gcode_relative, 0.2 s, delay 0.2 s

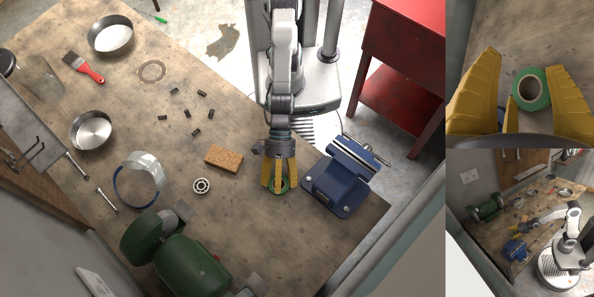R 559 -51 30, 80 -8 -59, -38 -83 -40, 69. Camera 958 -56 1129, -43 -13 -89, -1 99 -14

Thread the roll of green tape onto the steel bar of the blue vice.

G91 G1 X-9.2 Y5.9 Z17.7 A5.6 B0.3 C-3.8 S54.5
